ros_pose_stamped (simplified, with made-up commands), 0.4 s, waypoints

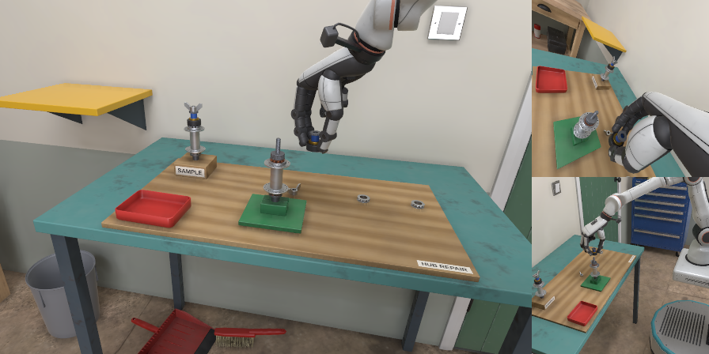R 618 323 182, 0 1 -100, 75 66 1, 27, tips 21 41 177, 34 89 179, 9 90 177, -14 61 80, -31 59 72. Base. Camera -74 291 401, 90 17 -41, 20 -98 4
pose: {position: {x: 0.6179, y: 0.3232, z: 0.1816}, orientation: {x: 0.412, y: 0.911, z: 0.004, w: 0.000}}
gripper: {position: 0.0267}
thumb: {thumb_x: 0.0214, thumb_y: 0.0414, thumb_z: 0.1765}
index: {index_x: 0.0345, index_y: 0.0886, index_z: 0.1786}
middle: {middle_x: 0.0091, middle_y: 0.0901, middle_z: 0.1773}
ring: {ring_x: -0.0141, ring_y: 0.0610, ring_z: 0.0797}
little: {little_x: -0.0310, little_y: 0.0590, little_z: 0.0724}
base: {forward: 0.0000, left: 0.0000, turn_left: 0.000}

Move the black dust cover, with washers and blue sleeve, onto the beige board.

pose: {position: {x: 0.6379, y: 0.2763, z: 0.1016}, orientation: {x: 0.412, y: 0.911, z: 0.004, w: 0.002}}
gripper: {position: 0.0128}
thumb: {thumb_x: 0.0224, thumb_y: 0.0529, thumb_z: 0.1738}
index: {index_x: 0.0333, index_y: 0.0809, index_z: 0.1764}
middle: {middle_x: 0.0089, middle_y: 0.0853, middle_z: 0.1756}
ring: {ring_x: -0.0143, ring_y: 0.0614, ring_z: 0.0794}
little: {little_x: -0.0303, little_y: 0.0587, little_z: 0.0730}
base: {forward: -0.0001, left: -0.0003, turn_left: 0.000}
